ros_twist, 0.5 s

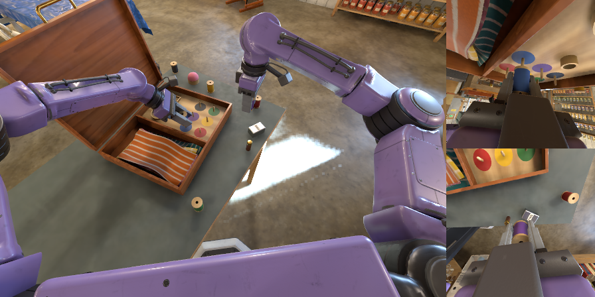R 543 -143 162, 0 0 -100, 85 -52 0, 30. L 591 68 69, 0 -63 -77, 100 -3 2, 31. Base. Camera 119 -8 583, 53 -6 -84, -12 -99 0

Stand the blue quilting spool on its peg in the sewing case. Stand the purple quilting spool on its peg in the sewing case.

right_twist: {linear: {x: 0.000, y: 0.000, z: 0.000}, angular: {x: 0.00, y: 0.00, z: 0.00}}
right_gripper: {position: 0.026}
left_twist: {linear: {x: -0.002, y: 0.000, z: -0.013}, angular: {x: 0.00, y: 0.00, z: 0.00}}
left_gripper: {position: 0.027}
cmd_vel: {linear: {x: 0.000, y: 0.000}, angular: {z: 0.000}}
